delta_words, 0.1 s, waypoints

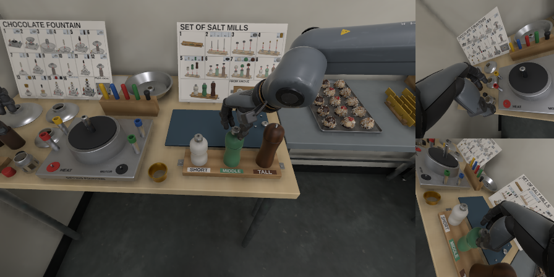R 72 369 357, -1 100 0, -54 0 84, 32, tips 17 23 124, 26 71 125, 6 71 125, -13 40 66. L -444 288 315, -1 100 0, 46 0 -89, 56, tips 17 -10 124, 27 -83 125, 6 -83 124, -13 -40 66. Base. Head 0 49. Camera 1394, 0 75 66, 100 0 0

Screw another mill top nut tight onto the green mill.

R right 1 down 1 tipaway 0 close 4t500503500i500496500m500498500r500500500 L left 1 tipright 1 open 1t500500500i500501500m500499500r500500499 B500500500
